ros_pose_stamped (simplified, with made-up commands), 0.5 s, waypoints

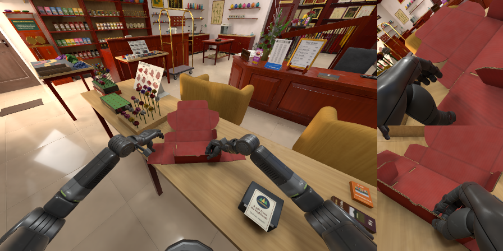R 499 -87 858, -17 45 -88, 95 30 -3, 0, tips 15 39 124, 23 53 125, 4 50 123, -13 48 120, -28 51 110. L 555 186 884, 32 -17 -93, -85 38 -36, 67, tips 15 -6 124, 21 -88 126, 4 -88 126, -12 -89 122, -28 -89 109. Base. Head 2 38. Camera 95 3 1399, 77 2 -64, 3 -100 0
right_pose: {position: {x: 0.4987, y: -0.0872, z: 0.8578}, orientation: {x: -0.577, y: -0.778, z: -0.135, w: 0.208}}
right_gripper: {position: 0.0000}
right_thumb: {thumb_x: 0.0151, thumb_y: 0.0393, thumb_z: 0.1238}
right_index: {index_x: 0.0232, index_y: 0.0528, index_z: 0.1248}
right_middle: {middle_x: 0.0037, middle_y: 0.0502, middle_z: 0.1233}
right_ring: {ring_x: -0.0127, ring_y: 0.0475, ring_z: 0.1205}
right_little: {little_x: -0.0277, little_y: 0.0508, little_z: 0.1096}
left_pose: {position: {x: 0.5555, y: 0.1860, z: 0.8836}, orientation: {x: -0.533, y: 0.826, z: -0.159, w: 0.089}}
left_gripper: {position: 0.0675}
left_thumb: {thumb_x: 0.0152, thumb_y: -0.0059, thumb_z: 0.1245}
left_index: {index_x: 0.0208, index_y: -0.0885, index_z: 0.1258}
left_middle: {middle_x: 0.0039, middle_y: -0.0883, middle_z: 0.1257}
left_ring: {ring_x: -0.0123, ring_y: -0.0887, ring_z: 0.1217}
left_little: {little_x: -0.0275, little_y: -0.0893, little_z: 0.1088}
base: {forward: 0.0000, left: 0.0000, turn_left: 0.000}
head: {pan: 0.030, tilt: 0.658}

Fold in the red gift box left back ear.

right_pose: {position: {x: 0.4980, y: -0.0873, z: 0.8540}, orientation: {x: -0.576, y: -0.780, z: -0.131, w: 0.209}}
right_thumb: {thumb_x: 0.0157, thumb_y: 0.0684, thumb_z: 0.1090}
right_index: {index_x: 0.0200, index_y: 0.0401, index_z: 0.1189}
right_middle: {middle_x: 0.0047, middle_y: 0.0419, middle_z: 0.1186}
right_ring: {ring_x: -0.0119, ring_y: 0.0443, ring_z: 0.1188}
left_pose: {position: {x: 0.6354, y: 0.1887, z: 0.8825}, orientation: {x: -0.410, y: 0.857, z: -0.288, w: 0.119}}
left_gripper: {position: 0.0833}
left_thumb: {thumb_x: 0.0152, thumb_y: 0.0027, thumb_z: 0.1244}
left_index: {index_x: 0.0208, index_y: -0.0961, index_z: 0.1257}
left_middle: {middle_x: 0.0039, middle_y: -0.0961, middle_z: 0.1256}
left_ring: {ring_x: -0.0123, ring_y: -0.0964, ring_z: 0.1216}
left_little: {little_x: -0.0275, little_y: -0.0971, little_z: 0.1058}
base: {forward: -0.0002, left: -0.0001, turn_left: 0.000}
